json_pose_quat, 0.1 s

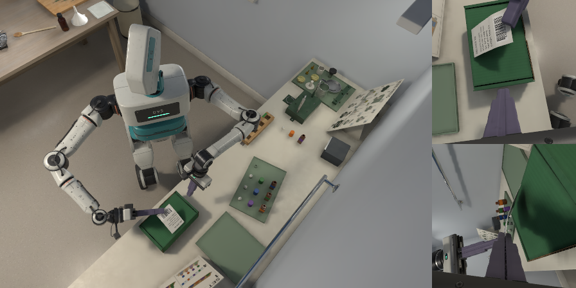R 546 -94 152, 10 97 -23, -33 -19 -93, 0. L 503 53 157, 14 -27 -95, -87 -48 1, 0. Base. Camera 971 -63 1487, -45 20 -87, 31 95 7
{"right": {"position": [0.546, -0.094, 0.152], "rotation": [0.616, -0.768, 0.161, 0.063], "gripper": 0.000}, "left": {"position": [0.503, 0.053, 0.157], "rotation": [0.083, 0.851, -0.501, 0.134], "gripper": 0.000}, "base": [0.000, 0.000, 0.000]}

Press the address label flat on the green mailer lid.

{"right": {"position": [0.540, -0.098, 0.130], "rotation": [0.616, -0.768, 0.162, 0.062]}, "left": {"position": [0.535, 0.023, 0.144], "rotation": [0.082, 0.851, -0.501, 0.135]}}
